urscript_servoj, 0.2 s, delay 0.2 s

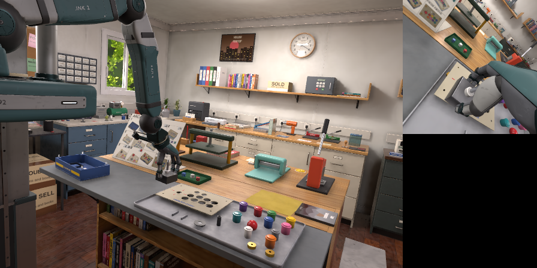R joints -83 62 106 -25 0, 109 539 121, 0 0 -100, 11 99 0, 53, tips 15 11 124, 23 79 125, 7 79 125. Torso joints 860. Base. Camera 717 -248 452, -51 85 -16, 85 52 9
servoj([-1.4534, 1.0856, 1.8492, -0.4402, -0.0032])
rq_move(113)
set_thumb([0.015, 0.011, 0.124])
set_index([0.023, 0.079, 0.125])
set_middle([0.007, 0.079, 0.125])
set_torso([0.860])
set_base([0.000, 0.000, 0.0000])

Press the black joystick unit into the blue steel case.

servoj([-1.4529, 1.0842, 1.8503, -0.4398, -0.0036])
rq_move(152)
set_thumb([0.018, 0.052, 0.113])
set_index([0.022, 0.058, 0.121])
set_middle([0.006, 0.057, 0.119])
set_base([-0.085, 0.000, 0.0000])
